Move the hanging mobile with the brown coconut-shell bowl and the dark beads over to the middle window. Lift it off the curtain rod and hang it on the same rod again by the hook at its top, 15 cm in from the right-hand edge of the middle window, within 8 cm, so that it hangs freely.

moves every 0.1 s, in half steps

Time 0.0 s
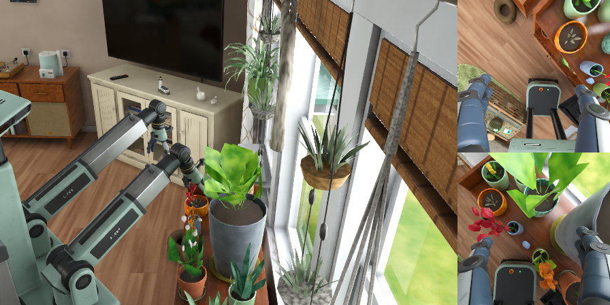C528 R478736606529591530578496437126t500425646i512573647m488574647e445692572 L427734675500600500572500430126t500575645i512426647m488426647e411683659

R500498500 L500498500
E496491
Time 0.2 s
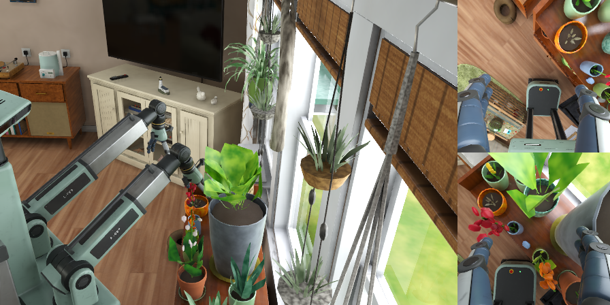C528 R478736606529591530578496437126t500425646i512573647m488574647e445692572 L427734675500600500572500430126t500575645i512426647m488426647e411683659

E487470
E478449
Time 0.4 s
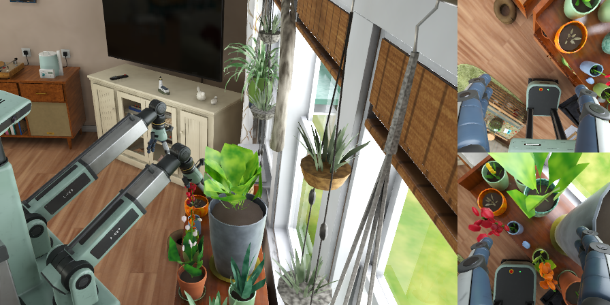C528 R478736606529591530578496437126t500425646i512573647m488574647e445692572 L427734675500600500572500430126t500575645i512426647m488426647e411683659

E475442
E481456
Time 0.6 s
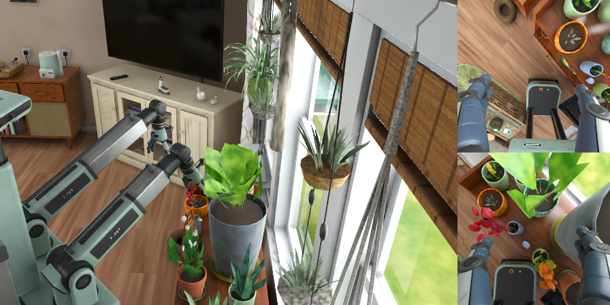C528 R478736606529591530578496437126t500425646i512573647m488574647e445692572 L427734675500600500572500430126t500575645i512426647m488426647e411683659

hold
hold
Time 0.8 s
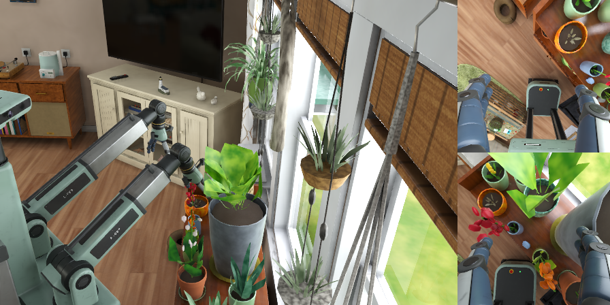C528 R478736606529591530578496437126t500425646i512573647m488574647e445692572 L427734675500600500572500430126t500575645i512426647m488426647e411683659

hold
hold
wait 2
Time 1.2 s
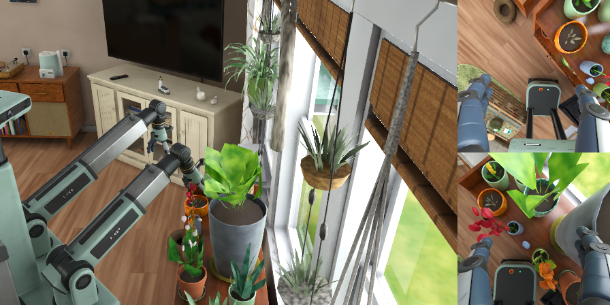C528 R478736606529591530578496437126t500425646i512573647m488574647e445692572 L427734675500600500572500430126t500575645i512426647m488426647e411683659

R482480489506496499500
R462458478512492498500
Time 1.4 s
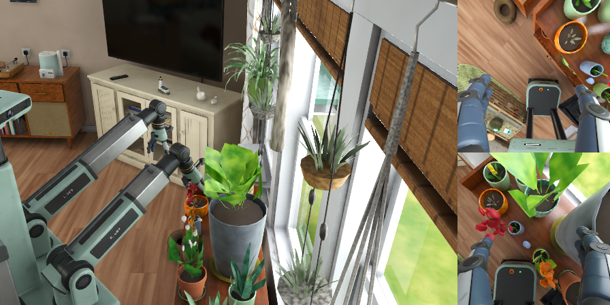C528 R477734605529590532579497438126t500425646i512574647m488574647e444692571 L427734675500600500572500430126t500575645i512426647m488426647e411683659

R438430460524484500500
R426414446535478504500
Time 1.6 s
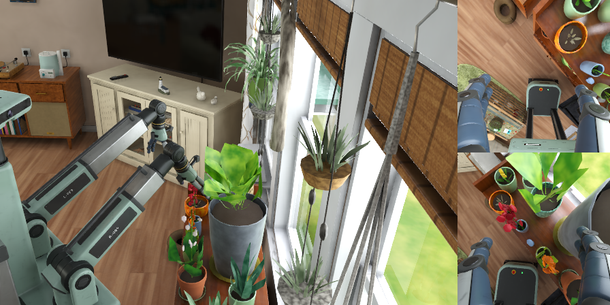C528 R471728602527587540582501442126t500425646i512574647m488574647e440689565 L427734675500600500572500430126t500575645i512426647m488426647e411683659

R423404428544472509500
R431404416548470510500
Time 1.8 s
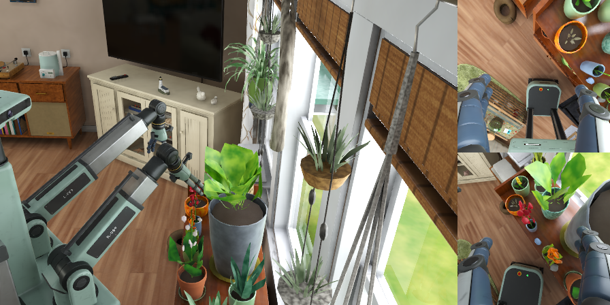C528 R464720596521582554586510450126t500425646i512574647m488574647e436686554 L427734675500600500572500430126t500575645i512426647m488426647e411683659

R445406402550470510500
R459408391550472508500
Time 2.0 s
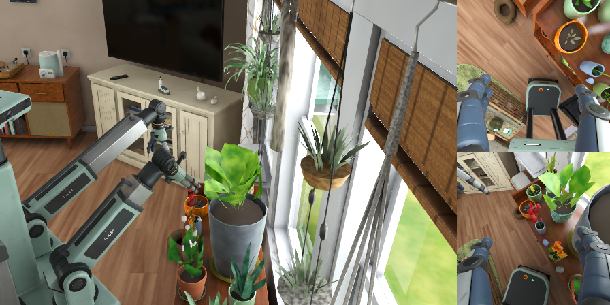C528 R459711588514573567589520460126t500425646i512574647m488574647e435684541 L427734675500600500572500430126t500575645i512426647m488426647e411683659

R472414381549476504500
R483420375545480501500
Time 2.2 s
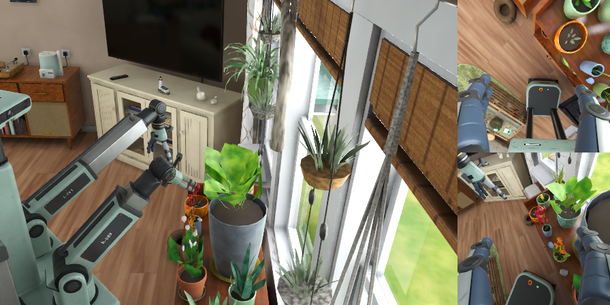C528 R456704578509562578592525469126t500425646i512574647m488574647e434683527 L427734675500600500572500430126t500575645i512426647m488426647e411683659

R492428369542486497500
R500436366537492494500
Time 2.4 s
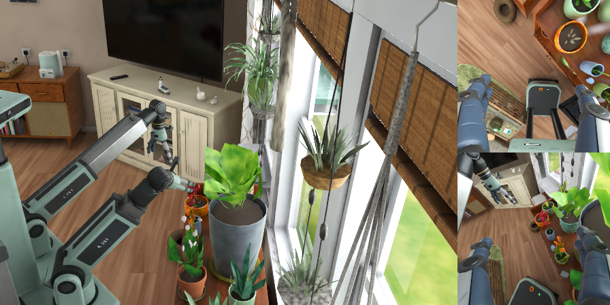C528 R455697566506552585593528476126t500425646i512574647m488574647e435684515 L427734675500600500572500430126t500575645i512426647m488426647e411683659

R503444362535498490500
R507450359530504487500
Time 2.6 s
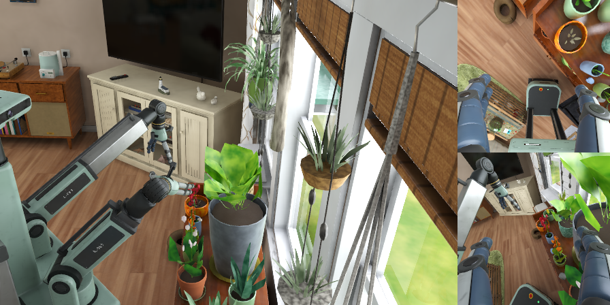C528 R456692554508543590594527479126t500425646i512574647m488574647e434684503 L427734675500600500572500430126t500575645i512426647m488426647e411683659

R511456358528510485500
R514462358526514484500
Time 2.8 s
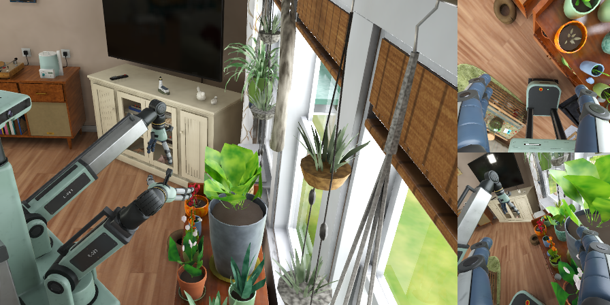C528 R456689542513534593595524478126t500425646i512574647m488574647e432685492 L427734675500600500572500430126t500575645i512426647m488426647e411683659

R518466357523520482500
R522468356521526480500
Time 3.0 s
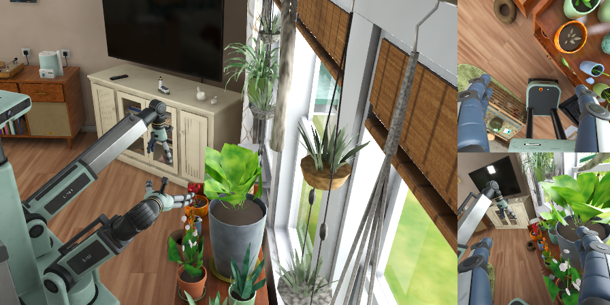C528 R458686530521527594594520474126t500425646i512574647m488574647e430686482 L427734675500600500572500430126t500575645i512426647m488426647e411683659

R527470358519532481500
R533472359517538481500
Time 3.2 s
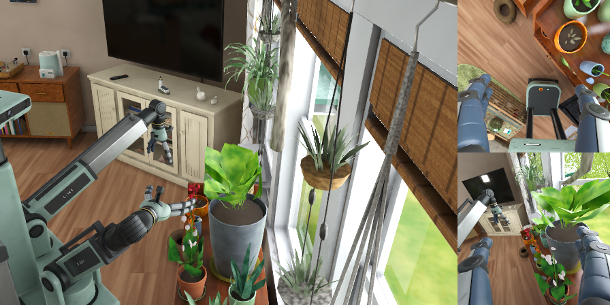C528 R460683517531520593593516466126t500425646i512574647m488574647e427687473 L427734675500600500572500430126t500575645i512426647m488426647e411683659

R541474361515542481500
R550472364515546481500
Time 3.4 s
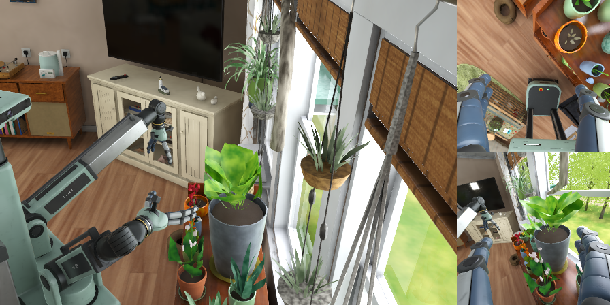C528 R464681505544514589588512455126t500425646i512574647m488574647e424689465 L427734675500600500572500430126t500575645i512426647m488426647e411683659

R561472368513548482500
R568472373513548482500
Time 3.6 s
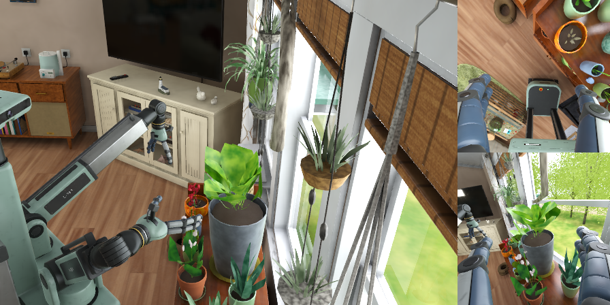C528 R469678494556508582582509443126t500425646i512574647m488574647e422689458 L427734675500600500572500430126t500575645i512426647m488426647e411683659

R575472378511550482500
R579472381509550480500
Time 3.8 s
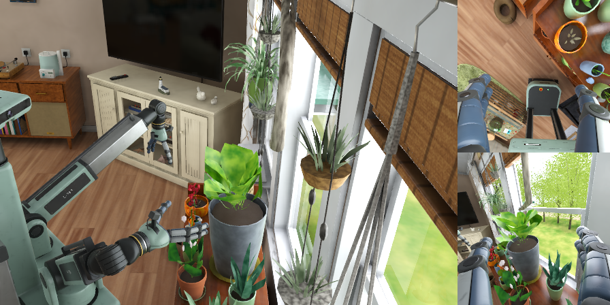C528 R476675483568501573573507432126t500425646i512574647m488574647e421690454 L427734675500600500572500430126t500575645i512426647m488426647e411683659

R586470384507550481500
R590470385507550481500
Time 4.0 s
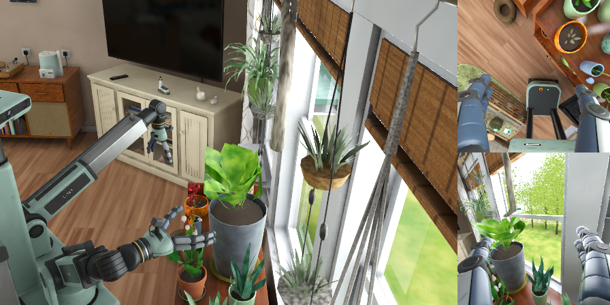C528 R483673473578496563563504423126t500425646i512574647m488574647e422690450 L427734675500600500572500430126t500575645i512426647m488426647e411683659

R593468389507550481500
R595468393505550481500
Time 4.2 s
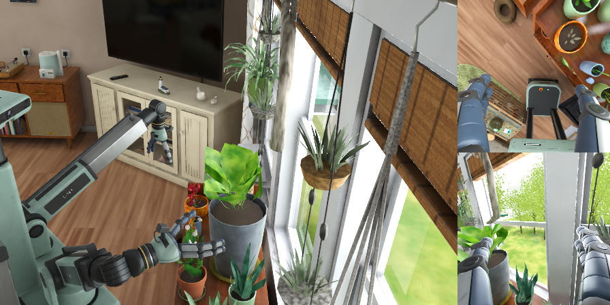C528 R491670463585490551552502414126t500425646i512574647m488574647e425690447 L427734675500600500572500430126t500575645i512426647m488426647e411683659

R598466396503550481500
R600466398503550481500
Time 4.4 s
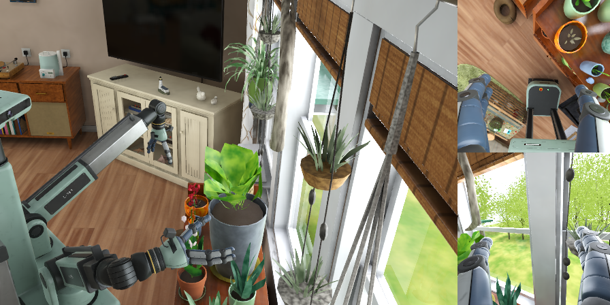C528 R500667453591485539539500408126t500425646i512574647m488574647e429690445 L427734675500600500572500430126t500575645i512426647m488426647e411683659

R603466401503550481500
R601466404503550483500
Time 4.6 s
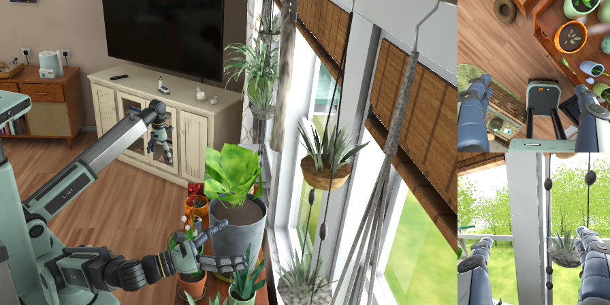C528 R509664444594479525526499403126t500425646i512574647m488574647e435690444 L427734675500600500572500430126t500575645i512426647m488426647e411683659

R593470411502544486500
R580474422502538488500
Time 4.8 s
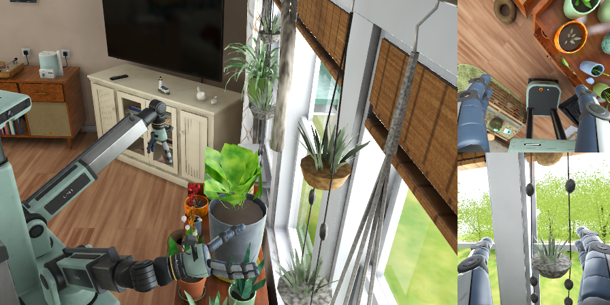C528 R516661436596475513513499401126t500425646i512574647m488574647e441689443 L427734675500600500572500430126t500575645i512426647m488426647e411683659

R562482437502530489500
R547486452503522493500
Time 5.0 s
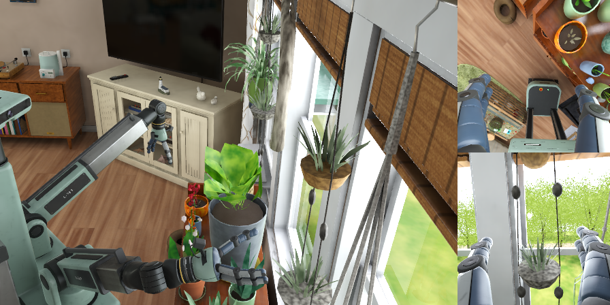C528 R522659431596472505505499400126t500425646i512574647m488574647e446689442 L427734675500600500572500430126t500575645i512426647m488426647e411683659

R528492471503514495500
hold
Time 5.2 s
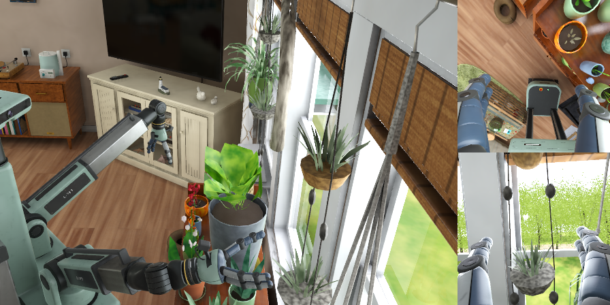C528 R524658428596471501501500400126t500425646i512574647m488574647e449689441 L427734675500600500572500430126t500575645i512426647m488426647e411683659

hold
hold
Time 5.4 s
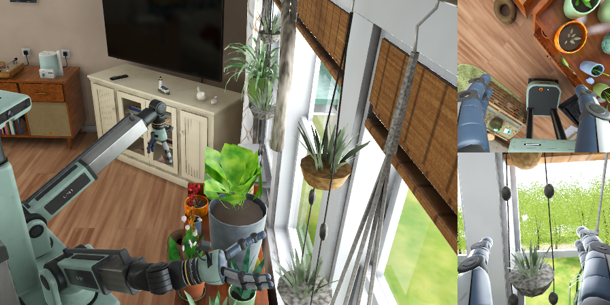C528 R524659428596470500500500400126t500425646i512574647m488574647e449689441 L427734675500600500572500430126t500575645i512426647m488426647e411683659

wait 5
R500494502 L498496500
R500484502e500486500 L498488500e500488498
